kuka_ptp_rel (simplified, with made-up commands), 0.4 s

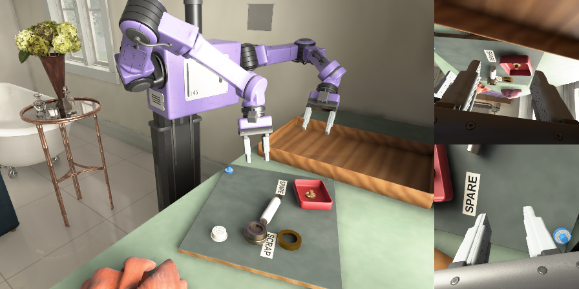R joints 129 17 52 116 -62 -68 -37, 449 -56 93, 28 -8 -96, -58 -81 -10, 43. L joints 114 76 62 120 -49 -55 -22, 480 190 139, 25 -63 -74, 93 37 0, 65. Torso joints 689. Base. Camera 957 -625 497, -70 57 -43, 63 78 1

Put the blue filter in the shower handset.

R: PTP_REL {A1 4.90, A2 -2.47, A3 -1.69, A4 16.20, A5 -13.45, A6 -0.07, A7 9.97}
L: PTP_REL {A1 0.01, A2 -0.05, A3 0.04, A4 -0.12, A5 0.16, A6 -0.09, A7 -0.05}
